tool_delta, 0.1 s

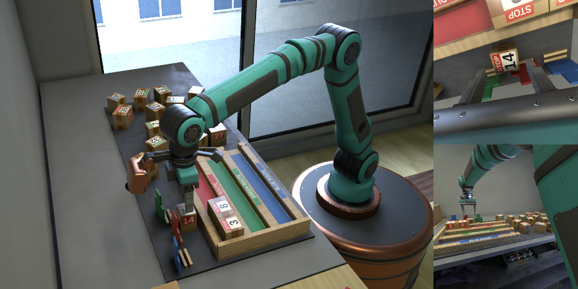R -79 742 840, 0 100 0, 32 0 -95, 66. Camera 852, 0 56 83, 100 0 0

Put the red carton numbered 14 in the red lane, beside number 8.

R500500505501499502500
